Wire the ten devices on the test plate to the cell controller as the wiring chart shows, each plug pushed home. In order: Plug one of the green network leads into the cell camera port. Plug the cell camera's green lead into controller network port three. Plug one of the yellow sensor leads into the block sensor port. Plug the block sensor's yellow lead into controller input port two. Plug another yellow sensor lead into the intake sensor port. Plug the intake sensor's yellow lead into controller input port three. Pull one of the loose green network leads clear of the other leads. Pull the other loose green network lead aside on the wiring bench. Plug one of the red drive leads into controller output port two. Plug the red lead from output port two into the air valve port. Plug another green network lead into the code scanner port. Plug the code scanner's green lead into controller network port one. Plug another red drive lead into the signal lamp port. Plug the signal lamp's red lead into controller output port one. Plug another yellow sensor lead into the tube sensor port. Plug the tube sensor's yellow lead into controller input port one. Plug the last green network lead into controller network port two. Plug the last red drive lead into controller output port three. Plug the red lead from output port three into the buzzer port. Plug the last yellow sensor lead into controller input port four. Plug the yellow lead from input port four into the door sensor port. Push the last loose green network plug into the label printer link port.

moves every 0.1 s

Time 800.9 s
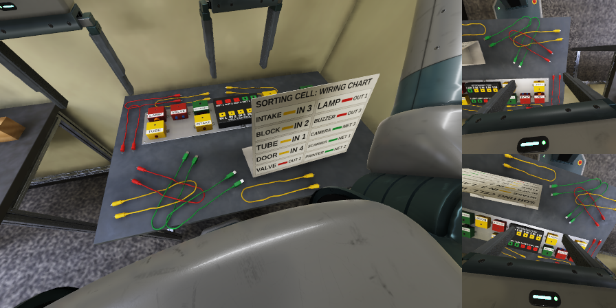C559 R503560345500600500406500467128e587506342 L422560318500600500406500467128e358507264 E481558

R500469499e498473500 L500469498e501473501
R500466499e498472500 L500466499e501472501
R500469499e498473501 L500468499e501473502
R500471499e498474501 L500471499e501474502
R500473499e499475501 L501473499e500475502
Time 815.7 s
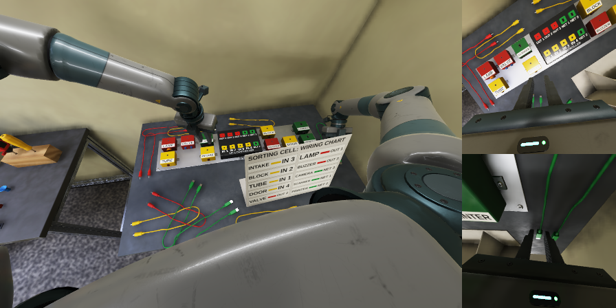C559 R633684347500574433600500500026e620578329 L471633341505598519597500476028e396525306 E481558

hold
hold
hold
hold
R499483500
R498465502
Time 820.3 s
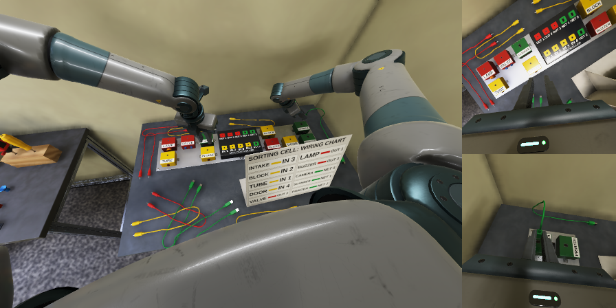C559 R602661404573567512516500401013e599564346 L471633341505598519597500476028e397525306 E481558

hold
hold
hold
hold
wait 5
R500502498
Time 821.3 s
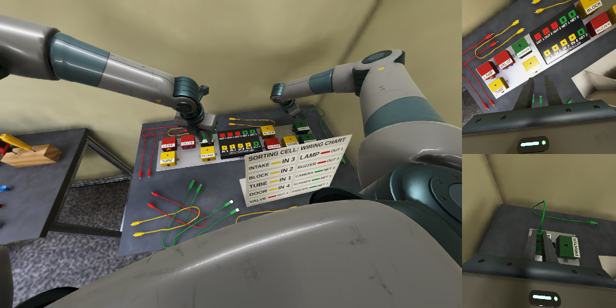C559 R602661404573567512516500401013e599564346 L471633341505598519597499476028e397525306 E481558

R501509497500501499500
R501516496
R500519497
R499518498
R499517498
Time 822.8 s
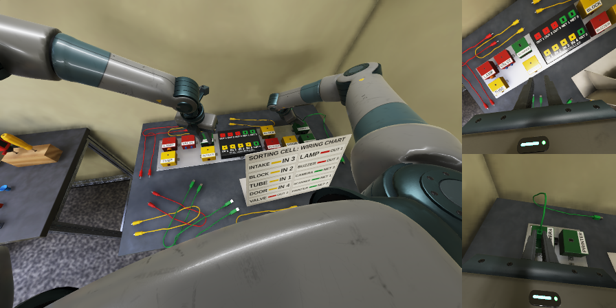C559 R603672404576564511514500401013e594573348 L472633341505598519597499476028e398525307 E481558

R500503499
R500497499499499503515
R500496499
R501494499500500501500
hold
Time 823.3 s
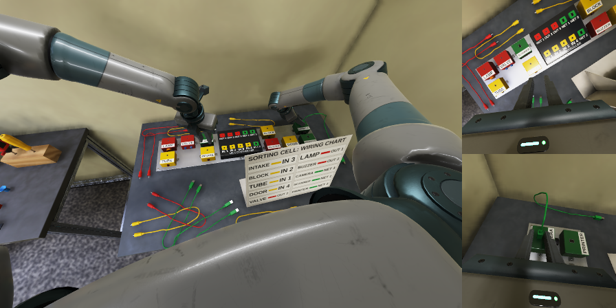C559 R603672403574566511515499401028e595571346 L471633341505598519597500476028e397525306 E481558

R498494497
R492484497
R485471497
R478456499500500502500
R475447502500500504500
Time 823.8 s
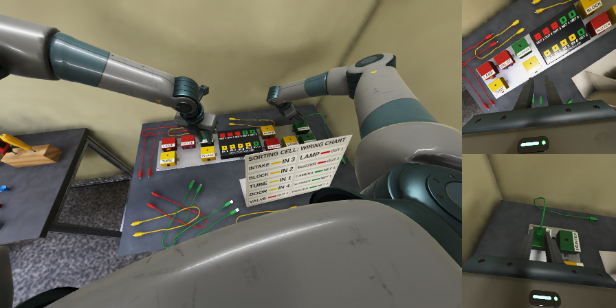C559 R598661403573567511515500401028e597566347 L471633341505598519597499476028e397525306 E481558

R480448516499497509500
R489458530497493512500e509471498
R502476538496488514500
R510493540496483513500
R516506533497481513500
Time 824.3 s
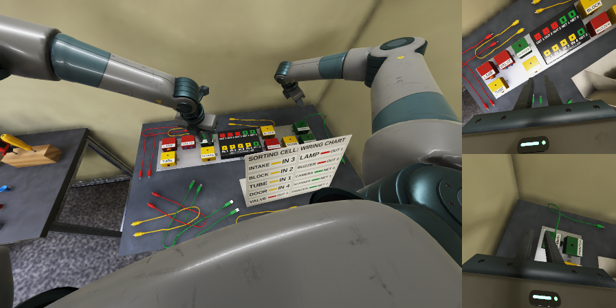C559 R596650416558579517530499405028e603556345 L472633341505598519597499476028e397525306 E481558

R516512521497480512500
R510511498496479512500
R502506476495479511500
R498501462494479511500
R498499456493480511500
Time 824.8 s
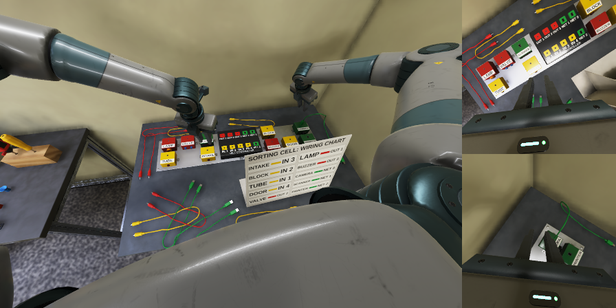C559 R599653412538589526557499418028e618555335 L471633341505598519597499476028e397525306 E481558

R503499455492480510500
R508499456492480510500
R514499458491480509500
R519498459490480509500
R522498460490480508500
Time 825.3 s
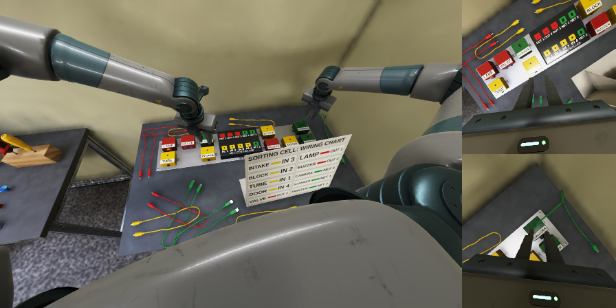C559 R604653395518596522579500439028e636553318 L471633341505598519597499476028e396525306 E481558

R524497462489480508500
R526497464489480507500
R528497466489479506500
R529497467489479505500
R530497467488480505500
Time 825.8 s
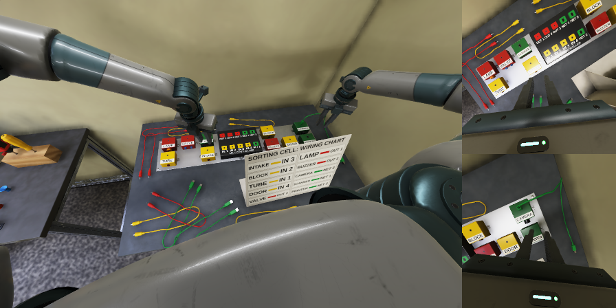C559 R616652380504599509594500465028e646553303 L471633341505598519597499476028e396525306 E481558

R531498468487480504500
R531499468487480503500
R532500468487479502500
R531500469488480501500
R531502469488480501500
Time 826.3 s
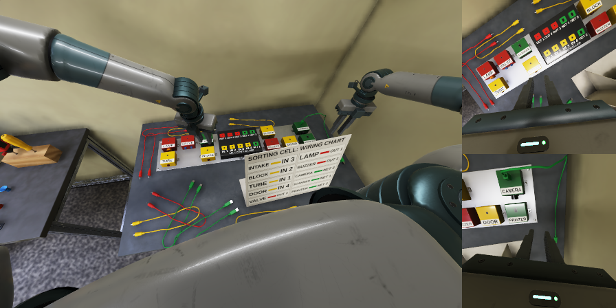C559 R629653367500600491600500494028e649553296 L471633341505598519597499476028e396525306 E481558

R531505469487480500500
R531509470487480499500
R530513471487479498500
R528521472488480497500
R527529473489481497500
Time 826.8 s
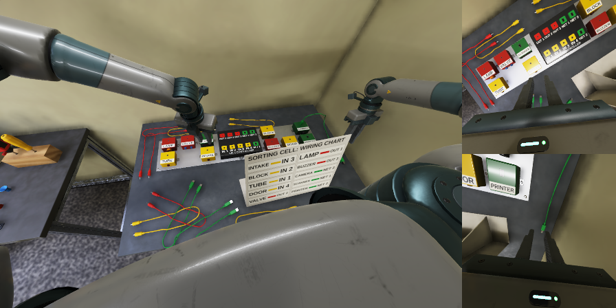C559 R642659355507596474597500524028e649554297 L471633341505598519597499476028e396525306 E481558

R522535478492486497500
R515534484496491498500e492506517
R508524490
hold
hold
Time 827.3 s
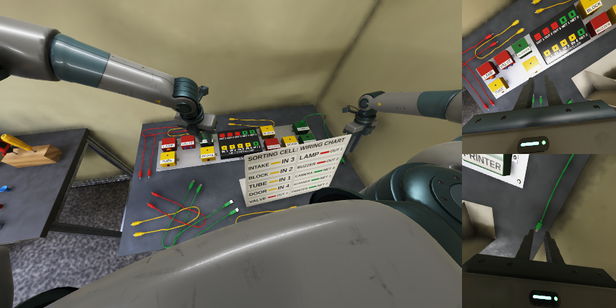C559 R648670350512595469594500535028e647556301 L471633341505598519597499476028e396525306 E481558

hold
hold
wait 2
R492486499503499502500
R485471499506498503500
R477456498511496505500
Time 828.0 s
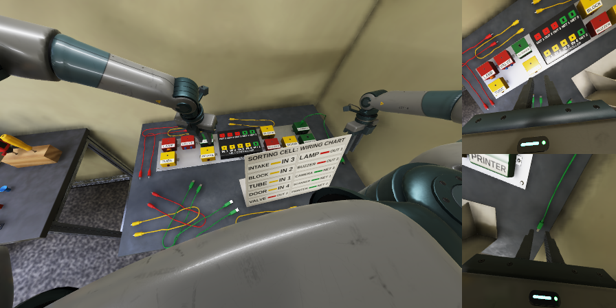C559 R646667350510596472594500535028e649555297 L471633341505598519597499476028e396525306 E481558

R473447497515494506500e521496446
R471443497518493508500e521501440
R469441498518493509500e517506442
R469441499518493510500
R469441499518493510500
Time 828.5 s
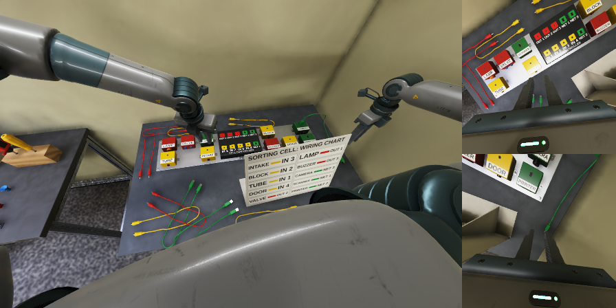C559 R634643350501600497590500544028e657555273 L471633341505598519597499476028e396525307 E481558

R468441499518493510500
R469441498517493510500e504510461
R472446498513494508500e502509474
R476455498509496506500e501507485
R484471499e500503497
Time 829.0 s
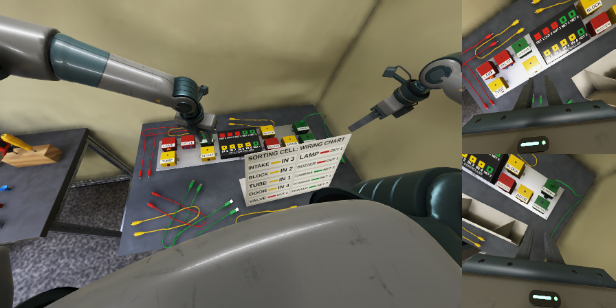C559 R622620350488597520585500552028e659558257 L471633341505598519597499476028e396525307 E481558

R491486499502499502500
hold
R499498498
hold
hold
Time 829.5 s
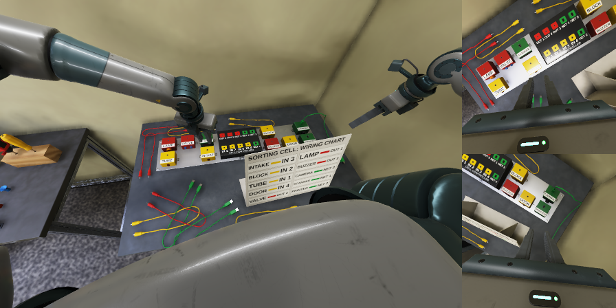C559 R620616350487597521585500553028e659559256 L471633341505598519597500476028e396525306 E481558

hold
B500500501
B498500511
B496500528
B494500542
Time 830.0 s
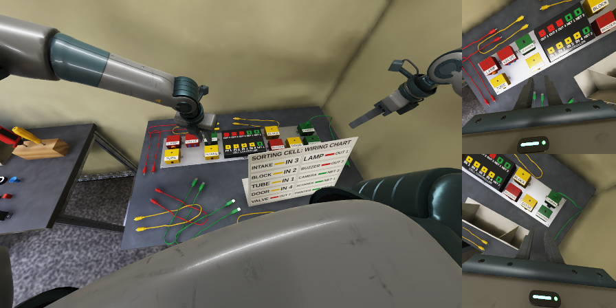C559 R620617350486597521585501553028e659559254 L471633341505598519597500476028e397525308 E481558

B494500545
B495501537
B497501520
hold
hold
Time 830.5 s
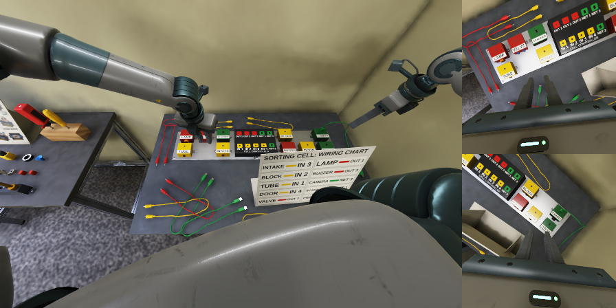C559 R620616350487597521585500553028e660559257 L471633341505598519597499476028e397525307 E481558

hold
hold
hold
hold
hold
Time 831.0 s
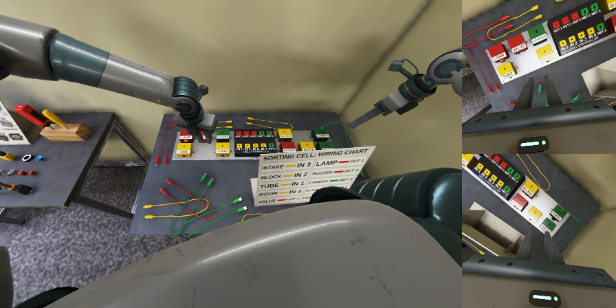C559 R620616350487597521585500553028e659559256 L471633341505598519597499476028e396525306 E481558

hold
hold
R499503499e500503502 L499503499e501505501
R499510498e500511502 L499511498e501513501
R499519498e500519502 L499520498e501522501
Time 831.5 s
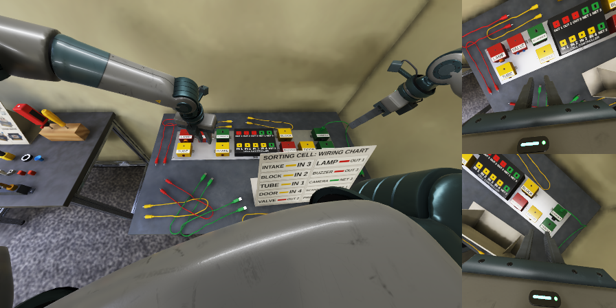C559 R620617350487597521585500553028e659558257 L471633341505598519597500476028e396525307 E481558

R499526499e500524502 L499527499e501528501
R499528499e500526502 L500529499e501530501
R499526499e500527502 L500526499e501528501
R500518498e500524502 L499519498e501521500
L499509498
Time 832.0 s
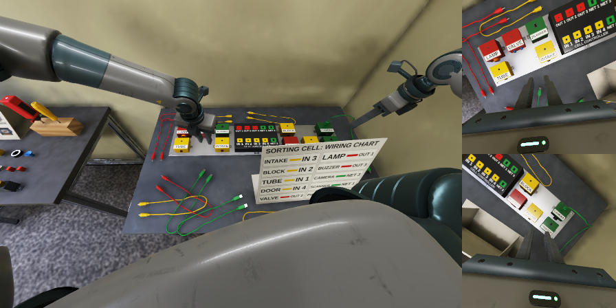C559 R620617350487597521585500553028e659558256 L471633341505598519597500476028e396525307 E481558

hold
hold
hold
R499500499
hold
hold
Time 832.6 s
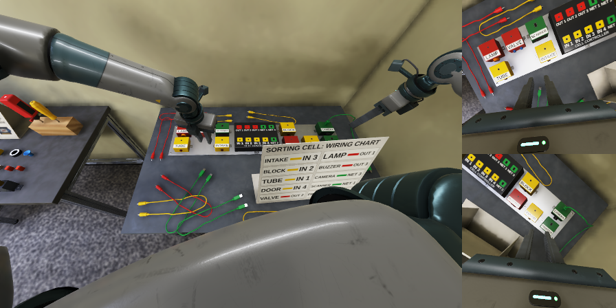C559 R620616350487597521585500553028e659559256 L471633341505598519597499476028e396525307 E481558

R508504495498501498500
R520510490495503496500
R531516485491505494500
R537519482487507493500
R539521481484507491500
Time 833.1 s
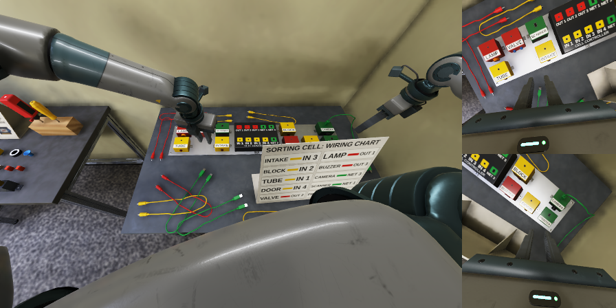C559 R629621346493599513587500549028e659557256 L471633341505598519597499476028e396525307 E481558

R540521482482508491500e499493520
R540522482482508491500e498495524
R539523482482508491500
R538525482482508491500
R537526482482508492500
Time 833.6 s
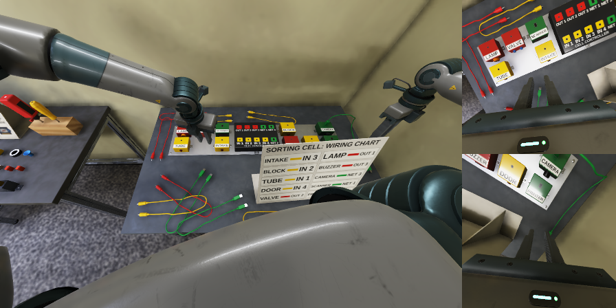C559 R646632339505599486592501538028e659555265 L471633341505598519597499476028e396525306 E481558

R536528483482508492500
R534530484481508493500
R531534485481508493500
R528537487482508494500
R523538489486507495500
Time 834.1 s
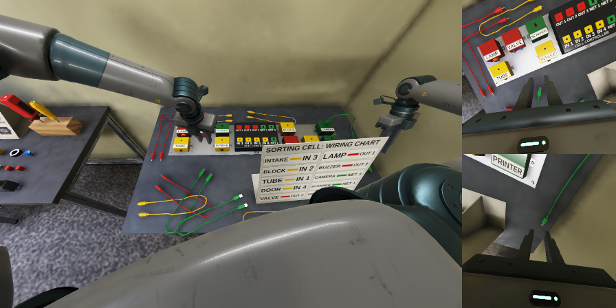C559 R660646333510590458597501526028e655553282 L471633341505598519597500476028e396525306 E481558

R517536492490505496500
R511526494
hold
hold
R499500499
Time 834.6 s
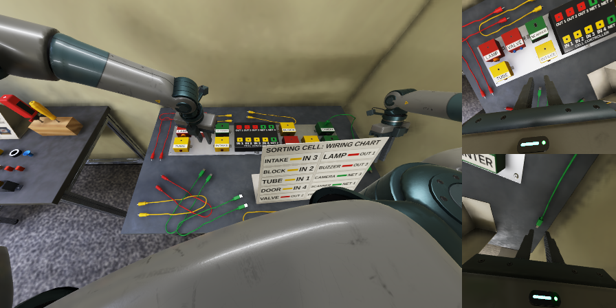C559 R665657330511585449598500522028e652554291 L471633341505598519597500476028e396525306 E481558

hold
hold
hold
hold
hold
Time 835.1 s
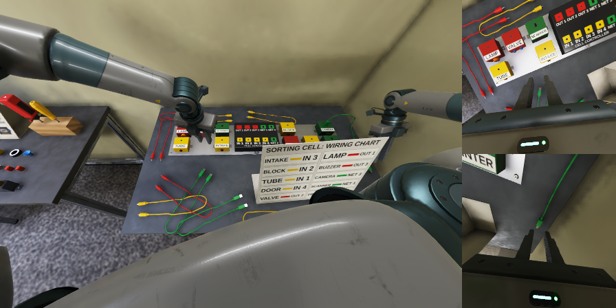C559 R665657331511586450598500522028e651554291 L471633341505598519597499476028e396525306 E481558

R499502497496500499500
R500506495492500498500
R500511494487499497500
R501513494484499496500
R500514495482500496500
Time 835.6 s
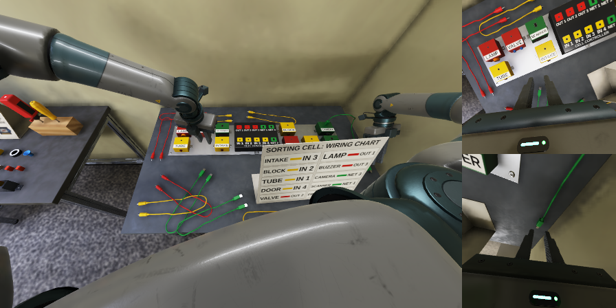C559 R665661329514576437597500522028e647557301 L471633341505598519597500476028e396525306 E481558

R501514496481500495500
R500514496482500496500
R499514497484499496500
R499515497490499497500
R499515498495499498500
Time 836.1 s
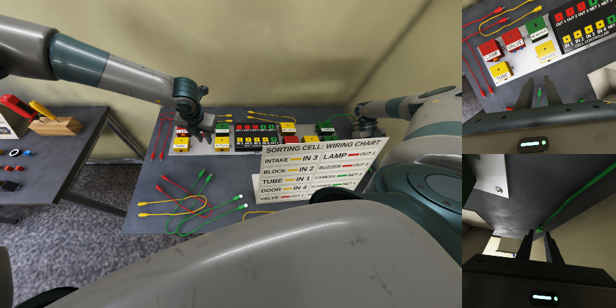C559 R666668328518559421597500522028e632571319 L471633341505598519597500476028e396525306 E481558

R500511498
hold
hold
hold
R499498498500500500472
hold
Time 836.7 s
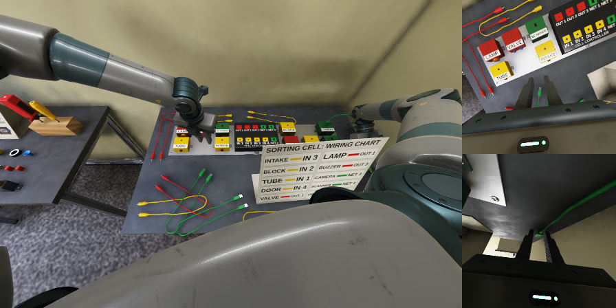C559 R666670328518559421597500523026e630574321 L471633341505598519597499476028e396525306 E481558

hold
hold
hold
hold
R498484499
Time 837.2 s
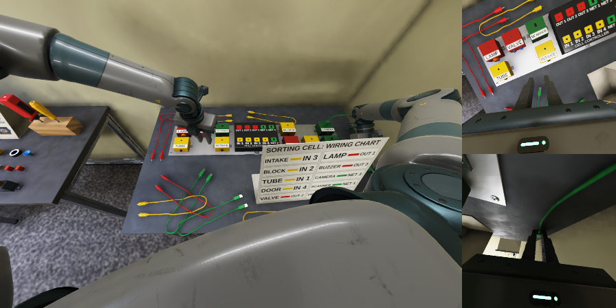C559 R666670328518559421597500523013e630574321 L471633341505598519597499476028e396525306 E481558

R496469500
R494451502
R490440503
R483436506
R475437510
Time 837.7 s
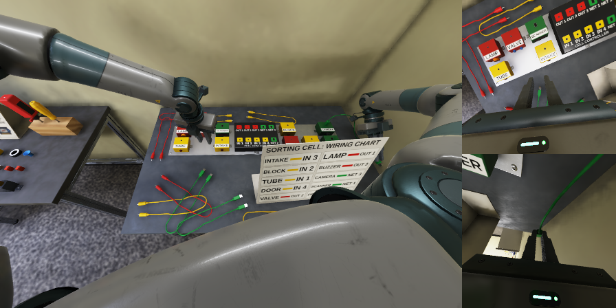C559 R663651330519559422597500523013e638561314 L471633341505598519597499476028e396525306 E481558

R464445516
R456453521
R448465525e485488522
R443475528e477486530
R440484529503501501500
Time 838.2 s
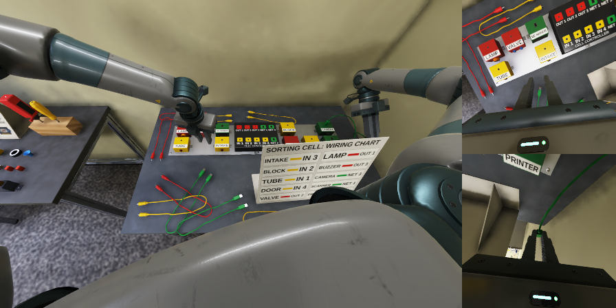C559 R644634339519559421597500523013e637554316 L471633341505598519597500476028e396525306 E481558

R440490528508502502500
R445495525514502503500
R451497521519503504500
R456498520522504505500
R458499519523504506500
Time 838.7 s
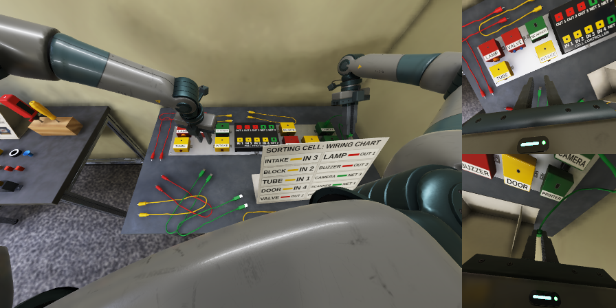C559 R622631350514574434598499520013e636550318 L471633341505598519597499476028e396525306 E481558

R458499520523504505500
R458499520523503505500
R457499520523503504500
R458498520523503504500
R458498520524504504500
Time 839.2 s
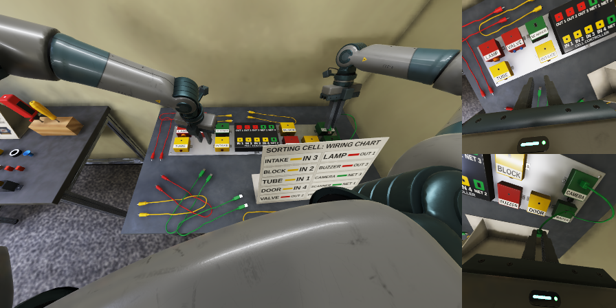C559 R604632359507592462599499516013e640548312 L471633341505598519597499476028e396525306 E481558

R458498519524504504500
R458498519524503504500
R458498519523503504500
R458499520523503504500e500498499
R458500520523503503500e498496502
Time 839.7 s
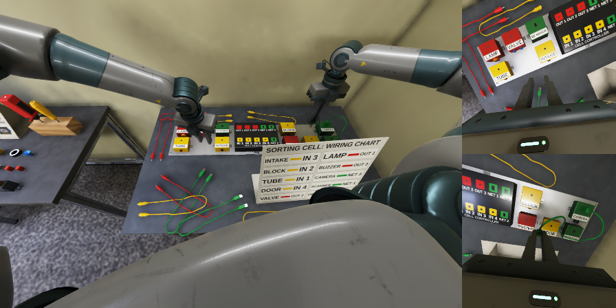C559 R587632368501600496599499510013e642548309 L471633341505598519597499476028e396525306 E481558

R458500520523503503500
R458500520524503502500
R458502519524503502500
R458504519524502502500
R459507519523502502500
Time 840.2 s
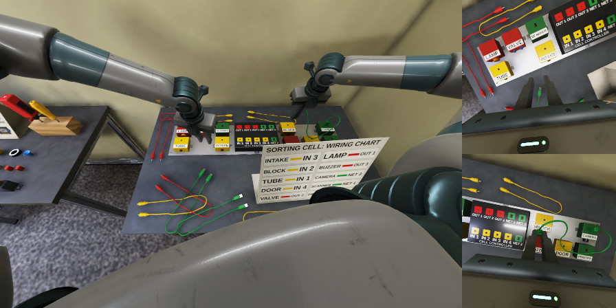C559 R569632377500595530600499505013e640548313 L471633341505598519597500476028e396525306 E481558

R459511519523503502500
R461520518522503502500
R463528516520502501500
R473532511514501501500
R483531506e479518520
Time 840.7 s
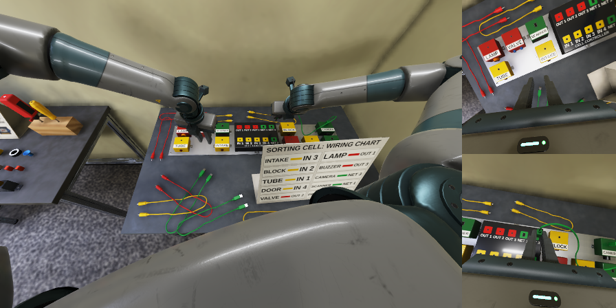C559 R554642385499583556600499502013e630554325 L471633341505598519597500476028e397525306 E481558

R493521502e488510511
R498510499e494505505
R500502498501500500500e498501502
hold
hold
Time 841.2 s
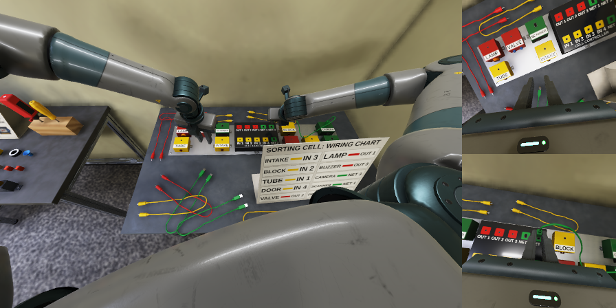C559 R552647386499581559600500501013e627557327 L471632341505598519597500476028e397525306 E481558

R499499499
hold
hold
hold
hold
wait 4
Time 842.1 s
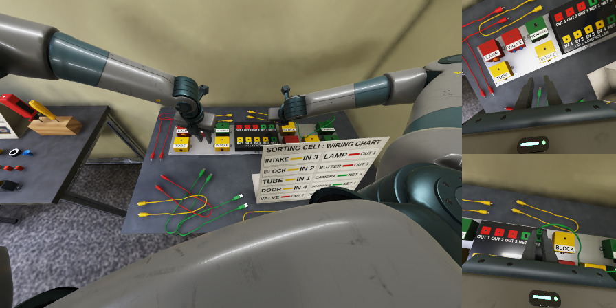C559 R552647386499581559600500501013e627556328 L471632341505598519597499476028e397525306 E481558

R500503499
R502510499501500500500
R503517499
R502520499
R501519499501500500500
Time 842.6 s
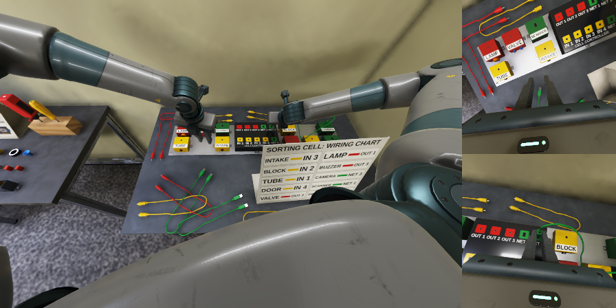C559 R553653386499581559600500501013e627559328 L471632341505598519597499476028e397525306 E481558

R499517498
R499516498
R499515498
R499515498
R500514498
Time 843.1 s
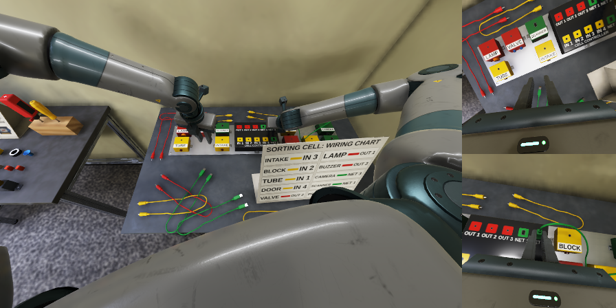C559 R553658386500579561600500501013e625563329 L471632341505598519597500476028e397525307 E481558

hold
R500511499
hold
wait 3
R499504499
R499498499497499500515
